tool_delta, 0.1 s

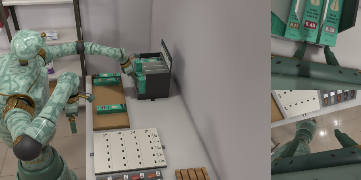R -255 833 894, 0 100 0, 13 0 -99, 110. L 14 1019 1502, 48 87 7, 14 0 -99, 54. Base. Camera 1140, 1 60 80, 100 -1 0

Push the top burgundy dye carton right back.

R501500500500500500500 L500500499500501500500 B500500500
